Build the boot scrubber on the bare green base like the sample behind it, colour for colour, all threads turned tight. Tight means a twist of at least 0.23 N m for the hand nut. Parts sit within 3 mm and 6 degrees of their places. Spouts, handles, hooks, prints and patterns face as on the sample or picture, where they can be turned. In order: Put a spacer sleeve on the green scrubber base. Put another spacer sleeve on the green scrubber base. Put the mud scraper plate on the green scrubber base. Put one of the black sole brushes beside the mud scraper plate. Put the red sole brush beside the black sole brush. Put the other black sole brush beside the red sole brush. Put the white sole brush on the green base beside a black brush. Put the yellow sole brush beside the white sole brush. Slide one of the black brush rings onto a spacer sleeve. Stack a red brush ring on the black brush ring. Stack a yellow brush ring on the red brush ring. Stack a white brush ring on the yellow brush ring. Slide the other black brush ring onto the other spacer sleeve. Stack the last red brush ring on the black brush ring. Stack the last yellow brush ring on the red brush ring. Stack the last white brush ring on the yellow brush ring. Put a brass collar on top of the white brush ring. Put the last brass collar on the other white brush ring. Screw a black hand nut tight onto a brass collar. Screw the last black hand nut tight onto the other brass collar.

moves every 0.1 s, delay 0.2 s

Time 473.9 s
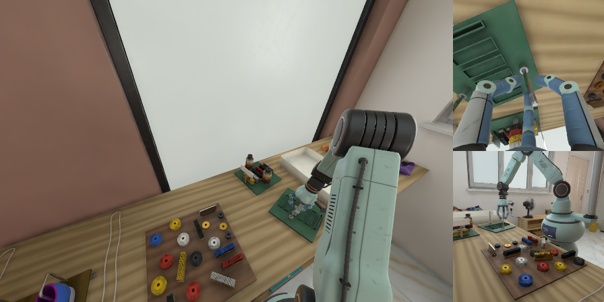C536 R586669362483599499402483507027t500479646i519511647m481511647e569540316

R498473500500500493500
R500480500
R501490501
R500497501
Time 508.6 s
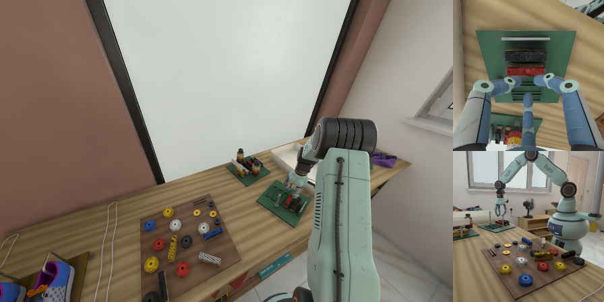C536 R591666387500600502404501471030t500477645i520509645m478512646e566550326

R458480474499490500500
R454492471499489500500t500498500i502502500
R452500471499489501500
R452504471500489501500i501501500
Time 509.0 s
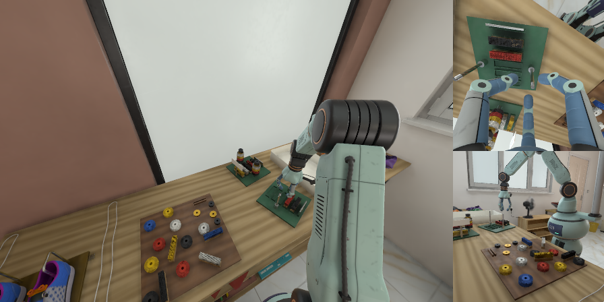C536 R575654377501600501409501459041t500471647i524514647m475515646e557536315

R453506470500489500500
R452506470499489500500
R451506470499489501500
R452506470499489501500
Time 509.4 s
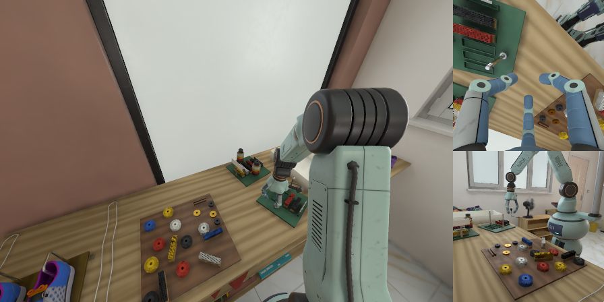C536 R554656364501600501417501444043t500471647i525515646m474515646e547529306

R452506471500489501500
R452506470500489501500
R452506470499489500500
R452506471499489500500
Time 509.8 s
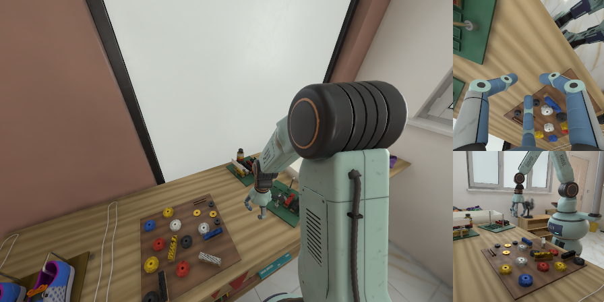C536 R533658351500600501428501431043t500471647i525515646m474515646e538526300

R452506471500489501500
R453505471500489501500
R452506470499489501500
R451506471499489501500
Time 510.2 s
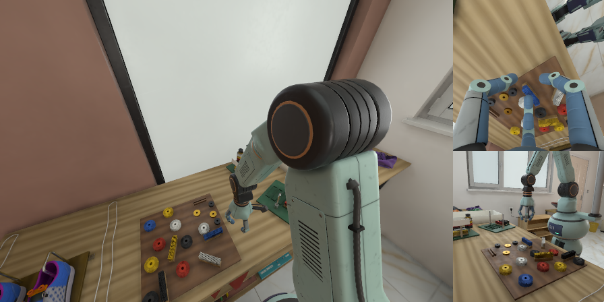C536 R512661338501600501440501420043t500471647i525515646m474515646e530525295

R452506471499489501500
R451506471500489501500
R451506471500489501500
R452506471499489500500
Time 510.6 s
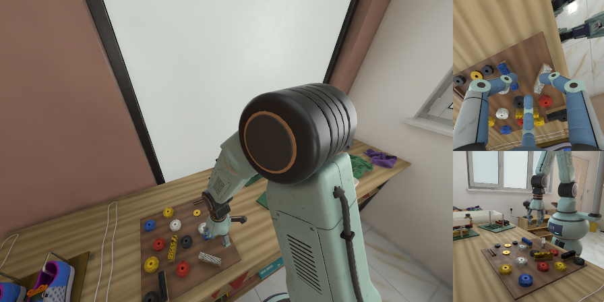C536 R491663325501600501454501411043t500471647i525515646m474515646e520526292

R451507471499489500500
R452507472499489501500
R451507471499489501500
R452506471500490501500
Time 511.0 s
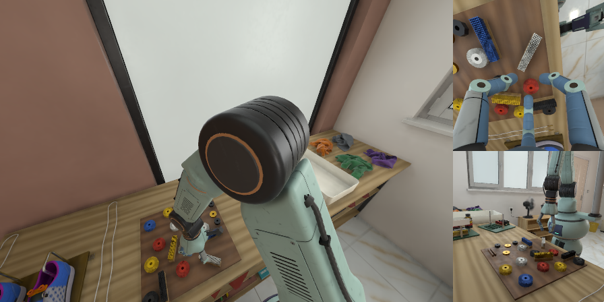C536 R470666312501600501470501405043t500471647i525515646m474515646e509529289

R452507471500489501500
R453508472499489501500
R457509475499491501500
R471511483500494501500
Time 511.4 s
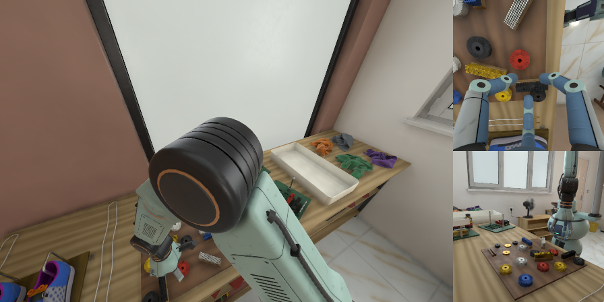C536 R449669299501600501486501401043t500471647i525515646m474515646e496534284

R485513491500496501500
R495508497
hold
R500500501
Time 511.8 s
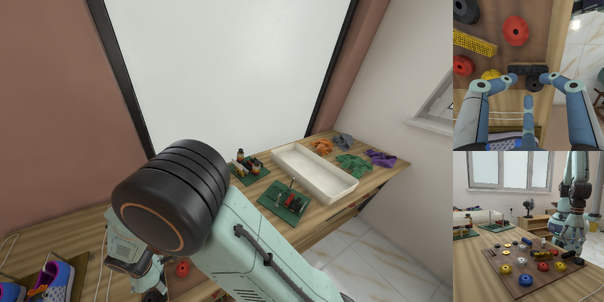C536 R438674292500600501495501400043t500471647i525515646m474515646e487540281

hold
hold
hold
R503507502
R506515503
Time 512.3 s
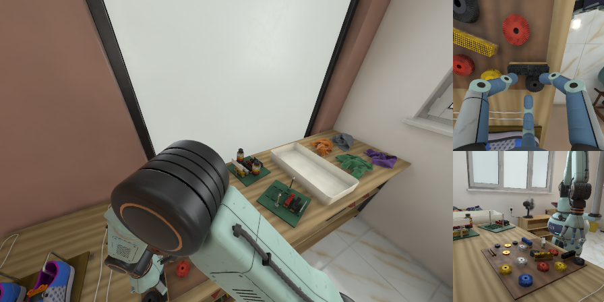C536 R438674293500600500495500400043t500471647i525515646m474515646e486540281

R507521503500501500500
R507524503t500505500i496498500m504498500
R504521502
R501516500t500510500i491495500m508495500
